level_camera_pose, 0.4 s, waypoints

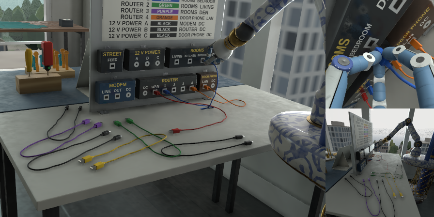R 225 307 1623, -43 61 67, 38 79 -48, 6, tips 0 -6 144, 13 6 146, -12 6 145. Base. Camera 1315, 2 32 95, 100 -7 0
R556577656457561567538579452006t500500500i500500500m500500500 B500500500

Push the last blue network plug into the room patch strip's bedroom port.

R555577658457561567538579452009t501503499i470493480m528492482
